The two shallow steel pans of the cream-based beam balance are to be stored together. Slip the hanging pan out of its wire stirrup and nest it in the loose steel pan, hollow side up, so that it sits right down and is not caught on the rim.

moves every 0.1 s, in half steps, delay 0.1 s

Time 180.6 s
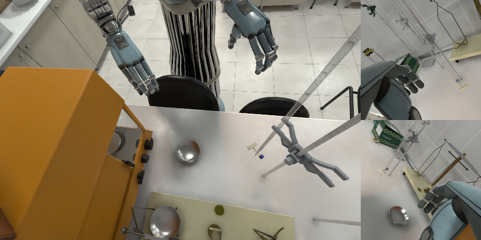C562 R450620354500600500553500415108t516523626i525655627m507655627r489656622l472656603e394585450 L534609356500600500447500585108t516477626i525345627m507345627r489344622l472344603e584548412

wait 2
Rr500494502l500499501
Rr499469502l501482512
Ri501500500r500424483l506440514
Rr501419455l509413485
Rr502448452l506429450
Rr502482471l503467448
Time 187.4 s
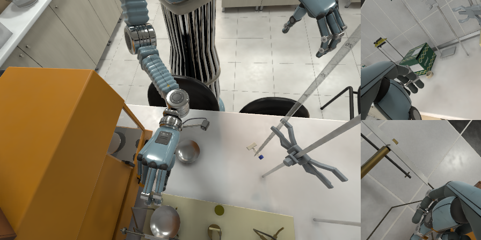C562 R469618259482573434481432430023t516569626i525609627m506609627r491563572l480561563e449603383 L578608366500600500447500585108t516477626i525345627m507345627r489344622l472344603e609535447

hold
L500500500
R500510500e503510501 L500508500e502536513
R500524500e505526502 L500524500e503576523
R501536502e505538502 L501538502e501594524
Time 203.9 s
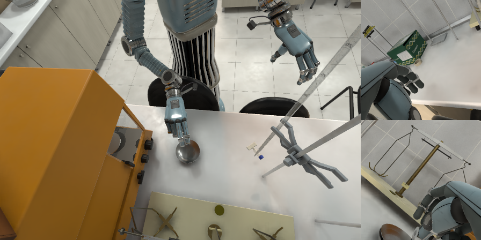C562 R479665314506587451508450414048t516557627i526622627m506622627r490563571l479561563e422642426 L578641365500600500447500585108t516477626i525345627m507345627r489344622l472344603e603605459

R497458535504500503500t500496500i500502500
R495458536505500502500
R497464530
R499476521503500501500
R499484512e487494497
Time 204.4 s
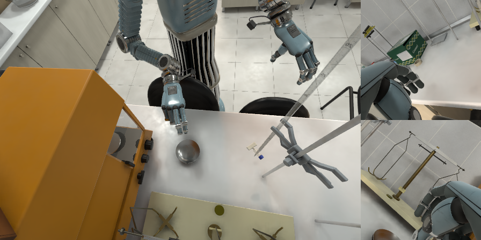C562 R478655323505589454509454412057t516552628i526626627m506626627r490563571l479561563e417639429 L578641365500600500447500585108t516477626i525345627m507345627r489344622l472344603e603605459

Re491496495
R498498501
hold
hold
hold
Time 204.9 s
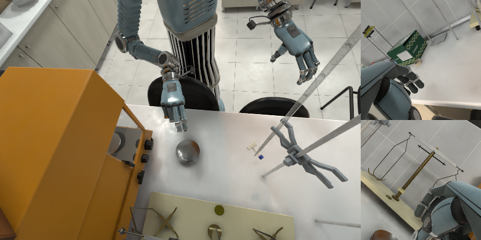C562 R478653324505589455509454412057t516552628i526626627m506626627r490563571l479561563e415638429 L578641365500600500447500585108t516477626i525345627m507345627r489344622l472344603e603605459

hold
hold
hold
hold
hold
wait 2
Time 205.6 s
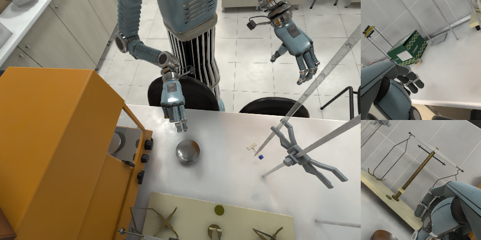C562 R478653324505589455509454412057t516552628i526626627m506626627r490563571l479561563e415638429 L578641365500600500447500585108t516477626i525345627m507345627r489344622l472344603e603605459

hold
hold
hold
hold
hold
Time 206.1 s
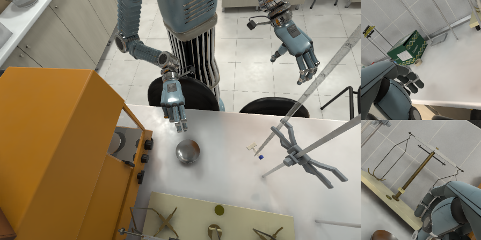C562 R478653324505589455509454412057t516552628i526626627m506626627r490563571l479561563e415638429 L578641365500600500447500585108t516477626i525345627m507345627r489344622l472344603e603605459

done
